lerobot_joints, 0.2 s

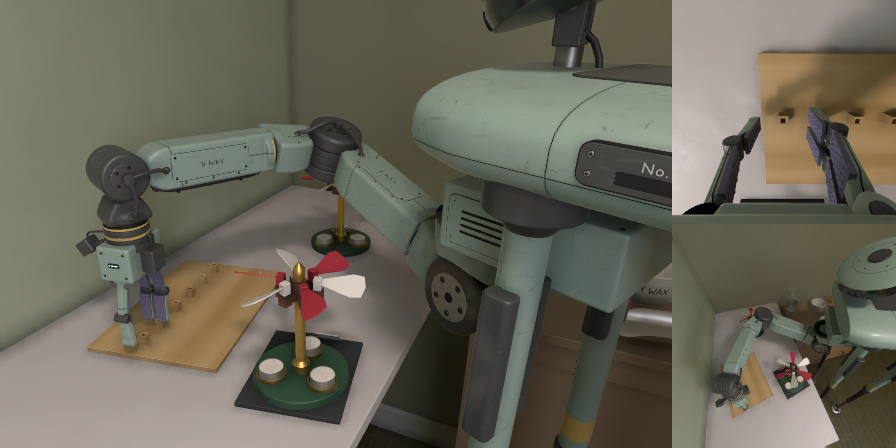R joints 9 110 -86 98 -70 91 54, 601 340 908, 0 0 -100, 59 -81 0, 60. Torso joints 593. Base. Camera -108 551 1362, 70 -60 -39, -65 -76 1
{"j1.pos": 9.4, "j2.pos": 109.7, "j3.pos": -85.9, "j4.pos": 98.2, "j5.pos": -70.0, "j6.pos": 91.0, "j7.pos": 53.7, "grip.pos": 50, "t1.pos": 593.2, "forward.pos": 0.0, "left.pos": 0.0, "turn_left.pos": 0.0}

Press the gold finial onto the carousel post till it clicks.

{"j1.pos": 12.7, "j2.pos": 111.6, "j3.pos": -81.6, "j4.pos": 100.4, "j5.pos": -69.1, "j6.pos": 93.0, "j7.pos": 54.9, "grip.pos": 50, "t1.pos": 592.9, "forward.pos": 0.1, "left.pos": -0.1, "turn_left.pos": 0.0}
